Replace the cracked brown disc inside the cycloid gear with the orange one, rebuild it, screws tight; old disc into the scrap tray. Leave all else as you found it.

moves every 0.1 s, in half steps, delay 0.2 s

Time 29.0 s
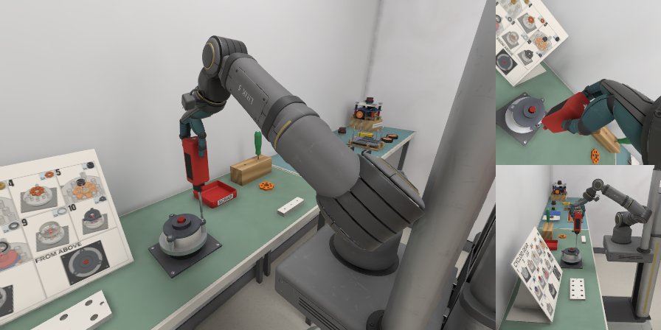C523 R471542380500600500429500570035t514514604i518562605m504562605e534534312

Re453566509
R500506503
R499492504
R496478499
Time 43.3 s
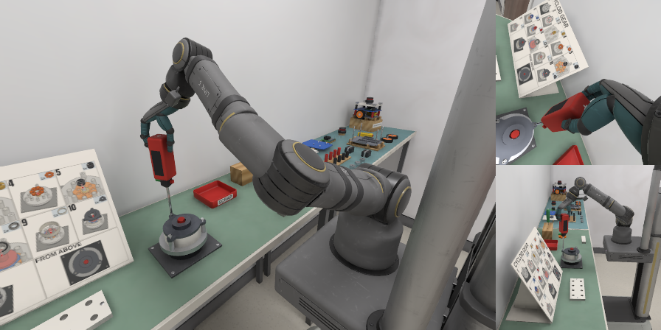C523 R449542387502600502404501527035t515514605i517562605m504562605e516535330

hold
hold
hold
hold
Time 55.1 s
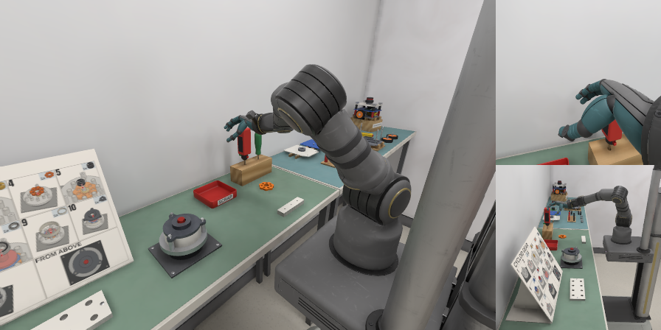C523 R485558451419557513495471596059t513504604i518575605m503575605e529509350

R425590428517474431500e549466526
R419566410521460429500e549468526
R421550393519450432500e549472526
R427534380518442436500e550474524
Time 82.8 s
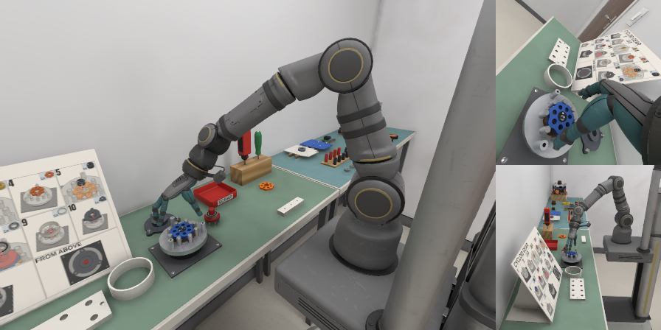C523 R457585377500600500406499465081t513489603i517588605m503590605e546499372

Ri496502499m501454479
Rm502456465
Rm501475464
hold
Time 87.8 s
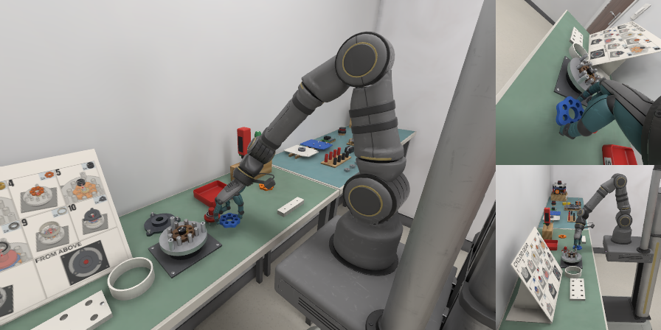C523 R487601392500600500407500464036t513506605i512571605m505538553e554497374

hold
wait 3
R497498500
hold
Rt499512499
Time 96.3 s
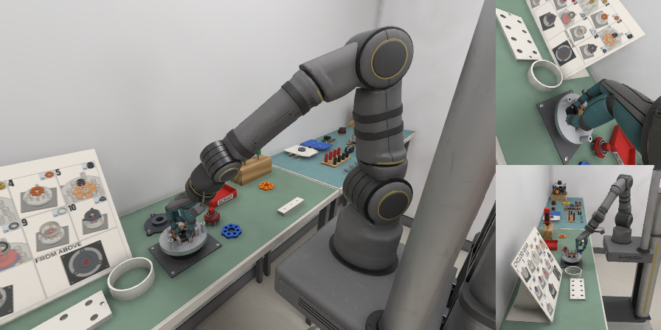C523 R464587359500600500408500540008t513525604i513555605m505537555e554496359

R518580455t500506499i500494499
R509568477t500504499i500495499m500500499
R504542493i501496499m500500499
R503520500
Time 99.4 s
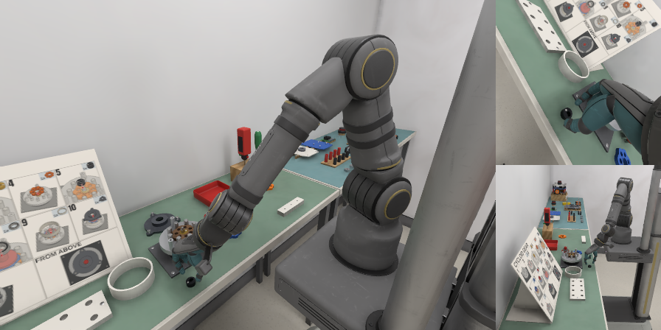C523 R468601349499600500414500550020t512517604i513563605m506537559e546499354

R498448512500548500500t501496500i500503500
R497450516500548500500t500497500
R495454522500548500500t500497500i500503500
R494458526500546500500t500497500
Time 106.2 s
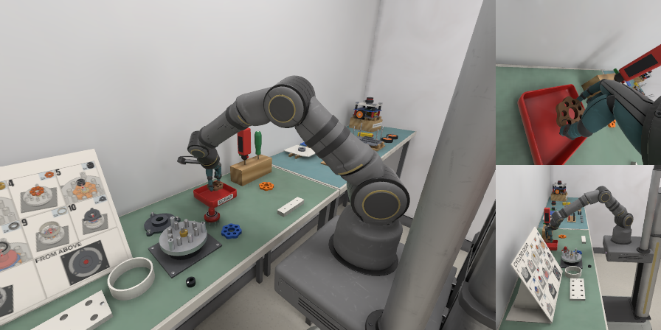C523 R471597444500600500529500596035t512506605i513571605m506537553e523515377

R502500501500500500500
R502506501
R502516501
R502528501
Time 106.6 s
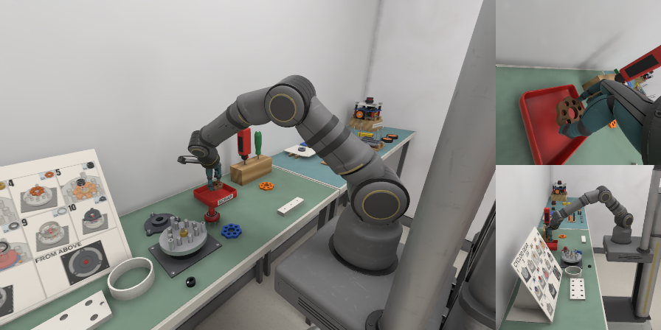C523 R471597444500600500528500596036t514506605i512571606m506538552e523515377

R502534501t499511499i501488499
R502538501
R502536501
R503530503
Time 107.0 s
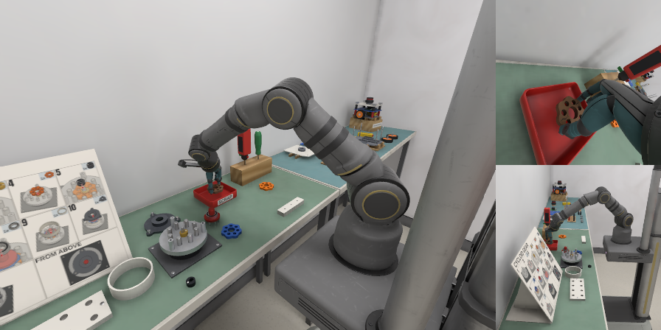C523 R471601444500600500528500596036t514506605i512571606m506538552e522516377

R503520503
R502510501t500506500i500495500
R502504501t501500500i500500501
Rt500499500i500501500
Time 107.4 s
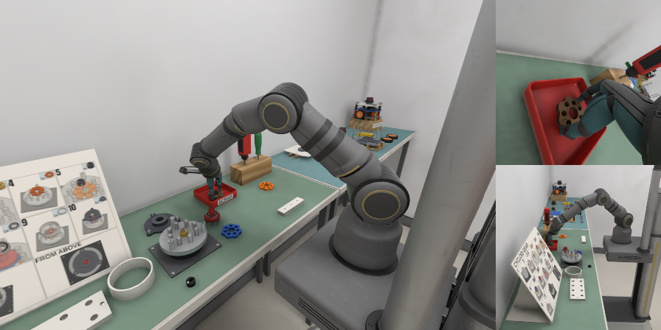C523 R471607444500600500528500596036t513505604i512571605m506538552e520519378

Rt500498500i500501500
Rt500498500i500502500
Rt500497500i500502500
Rt500496500i500506500m500499504
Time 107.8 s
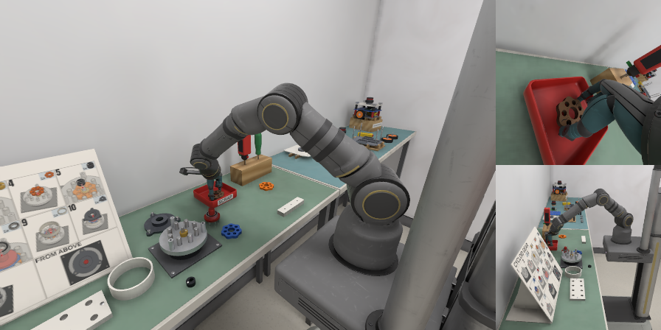C523 R471607444500600500528500596040t513503604i512574606m506538552e520519378

Rt500497500i501506499m500499505
Ri501504500m500500506
Ri500501500m500500505
R502488501m500500505
R502470501i500499500
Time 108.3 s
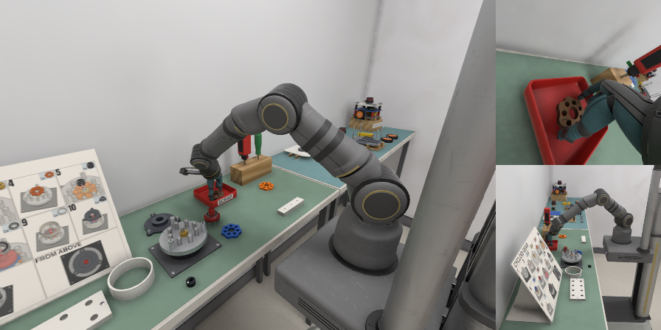C523 R471607444500600500528500596046t513499604i513580605m506537558e520519378

R504454501500502500500
R509446502500504500500
R529450503500510500500
R562458508500522500500
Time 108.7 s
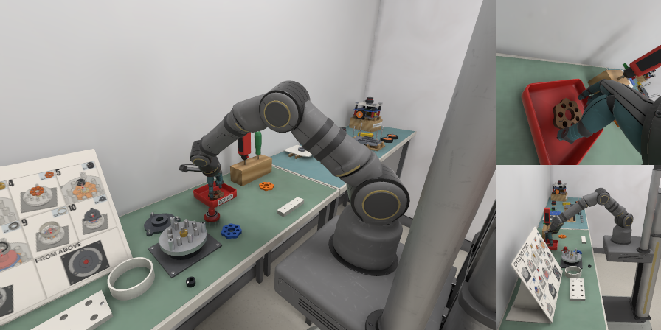C523 R471602444500600500529500596046t513499604i513579606m506537562e522516377

R594472520500530500500
R617490532498536499500
R627504545498534499500
R630516551498528499500
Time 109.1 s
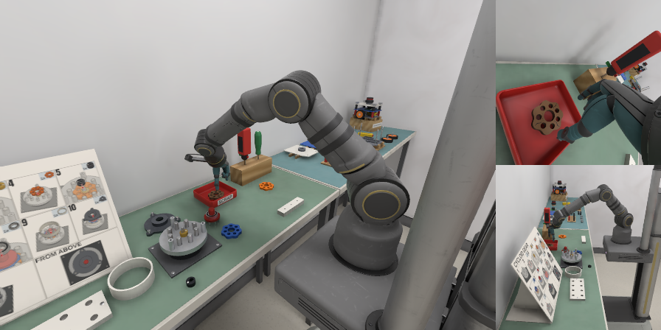C523 R482596446499600500540500592046t513499604i513579606m506537562e528511376

R628524554501522498500
R625528557501516498500
R613530552500512500500
R593526542
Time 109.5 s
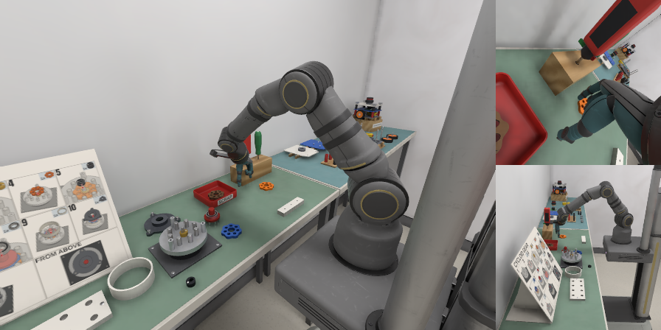C523 R503599454500600500555500584046t513499604i513579606m506537562e532508379

R565520529500504500500
hold
R513504506
hold
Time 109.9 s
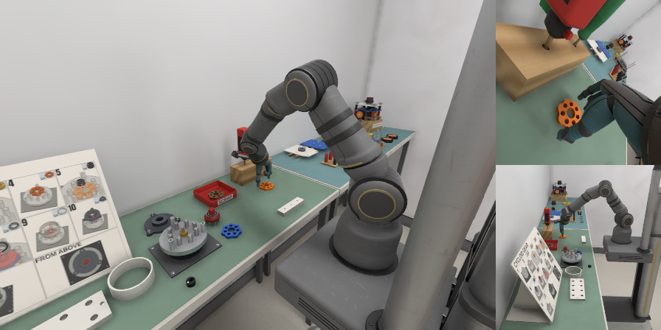C523 R518603461500600500558500581046t513499604i513579606m506537562e534508382

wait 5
R500500500
hold
hold
R499508502
R500518503
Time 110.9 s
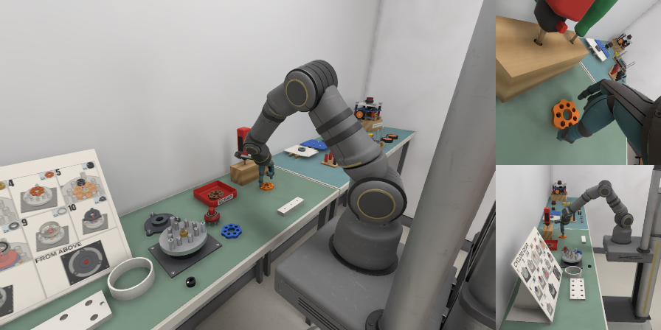C523 R519603461500600500558500581046t513499604i513579606m506537562e534508382

R500524503
R502526501
R500518500
R500512500
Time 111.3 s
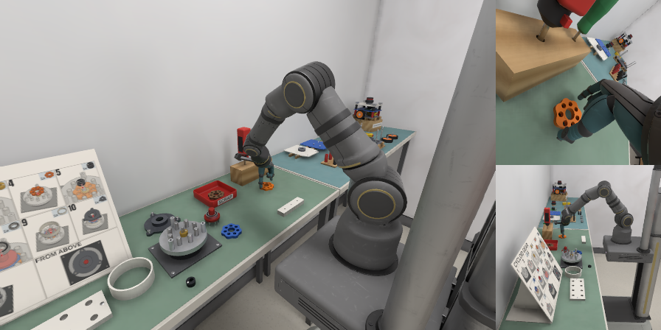C523 R519606461500600500558500581046t513499604i513579606m506537562e532510383

hold
hold
hold
R502500501t500505500i500496500
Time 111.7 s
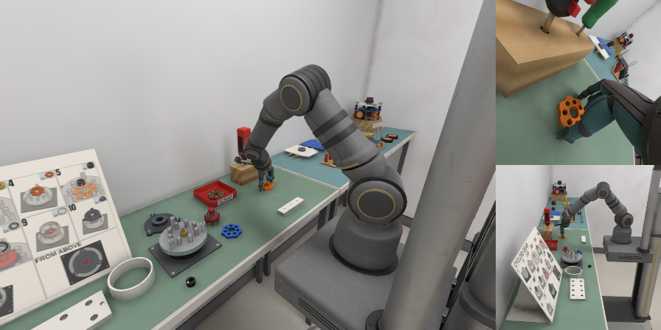C523 R519608461500600500558500581046t513499604i513579606m506537562e532511384

hold
Rt500505500i500496500
Rt500504500i500496500
Rt500504500i500496500
Rt500504500i500496500
Rt500502500i500498500
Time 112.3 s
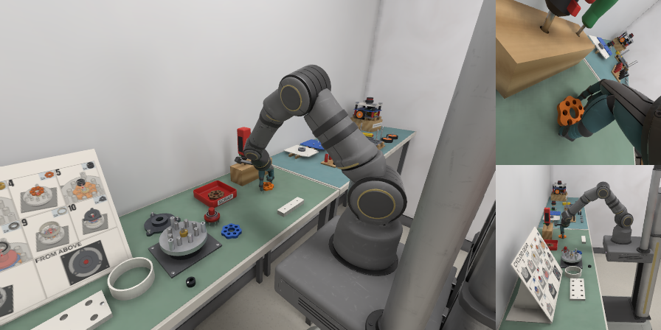C523 R519608461500600500558500581037t513506604i513574605m506537562e532511384

Rt500505500i500493500m500500499
Rt501510500i501489500m500500497
hold
R498492499t501512499i501488499m500500497
R497480497t500511499m500500497
R486468483500498500500
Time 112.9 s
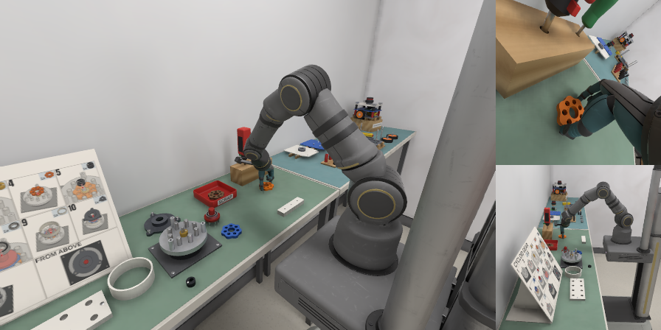C523 R519608461500600500558500581035t513507605i513572605m506537559e532510384

R470462458498494499500m500500497
R449458433498490499500t500512499i500488499
R435456413500488500500m500500498
R427456401500486500500t501512499m500500498
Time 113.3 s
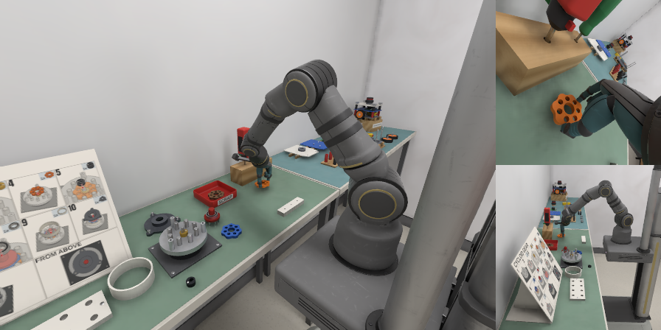C523 R515602455500600500556500583031t513509604i513569605m506537556e534507379

R422456397500486500500i501489499
R421458396498486499500
R419460394498488499500m500501499
R421464393500490500500
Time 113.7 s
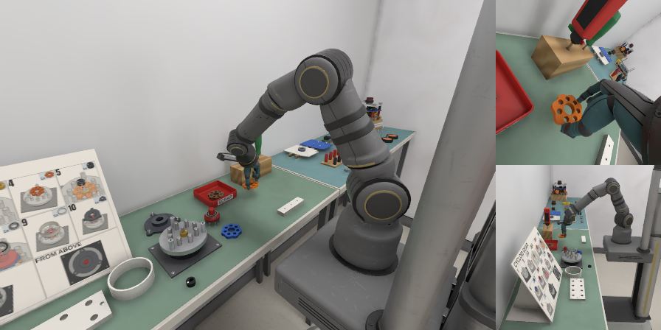C523 R502595438500600500549500587031t513509604i512569605m506537554e539502371

R422468391500490500500
R420474390499490502500
R420478390497492500500
R420484390497494500500
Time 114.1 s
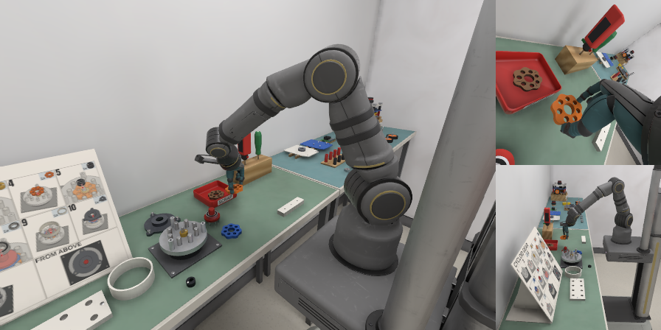C523 R488589420500600501543499590031t513509604i512569605m506538553e539501365

R420488390498494499500
R422494388
R420496387500496500500
R423500390500496500500
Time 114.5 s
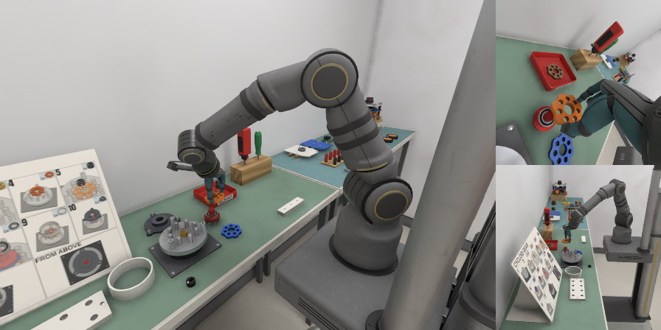C523 R474587401501600500540500592031t513509604i512569605m506538553e534504360

R425502394499496502500
R439508411
R458516438499498502500
R476518466
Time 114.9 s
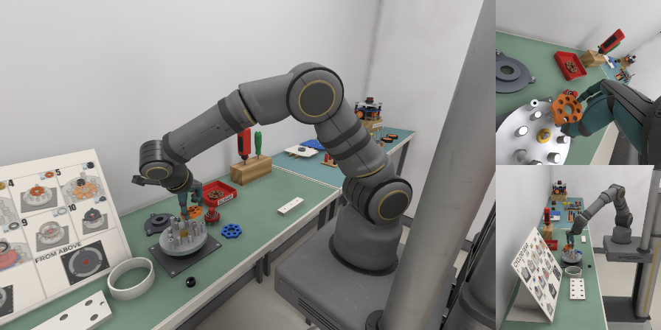C523 R461587382500600500538500592031t513509604i512569605m506538553e526510355

R490512487
Rt499512499
R500500500
hold
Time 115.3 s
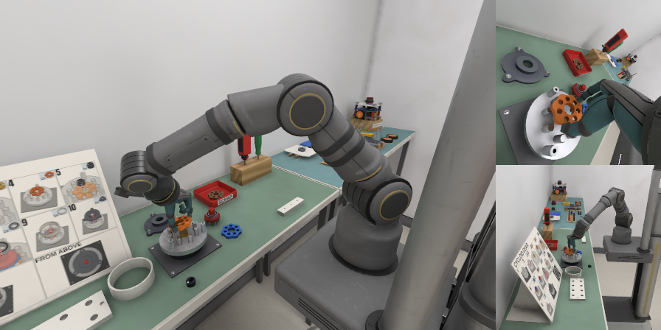C523 R458589378500600500538500593031t513509604i512569605m506538553e524513353

hold
R500486503
R500474506
R500470521500494500500
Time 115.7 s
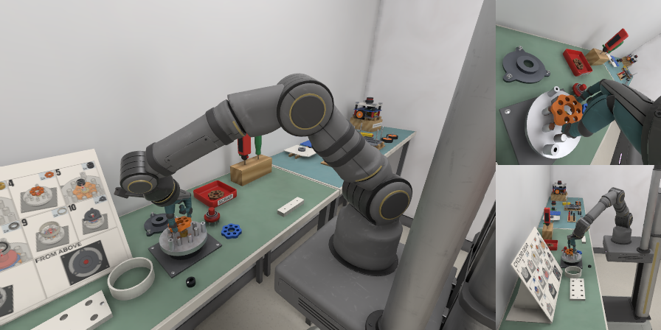C523 R458589378500600500538500593031t511509604i512569605m506538553e524513353

R502474541500490500500
R502484575500482500500t502512499
R502494602500476500500
R502510620500474500500
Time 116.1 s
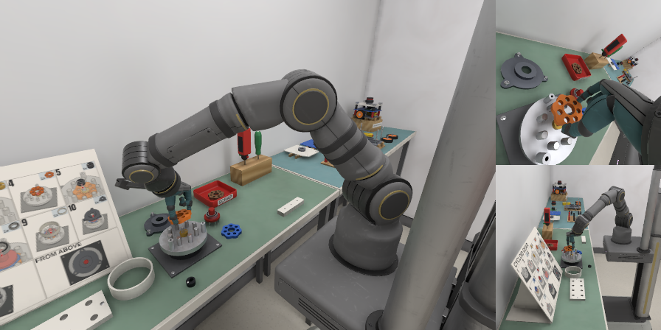C523 R458585383500600500533500594031t511509604i512569605m506538553e526511355

R503528623500476500500
R502548618500480500500
R503564605500484500500
R502568578502488501500
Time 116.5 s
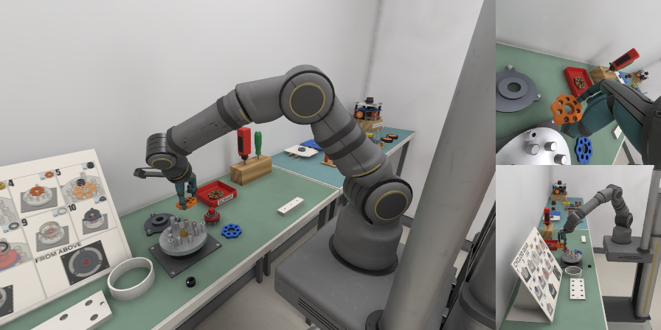C523 R458589403501600500520500598031t512509604i512568605m506538553e526510362

R502562549
R502542525500496503500
hold
hold
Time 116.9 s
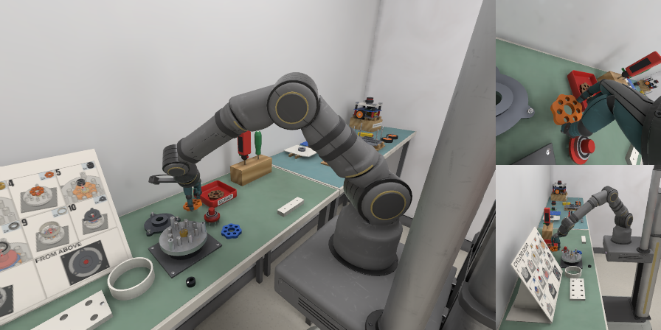C523 R458598413501600500514500599031t512509604i512569605m506538553e523513365

hold
hold
R500512500
R500526500
R503534500
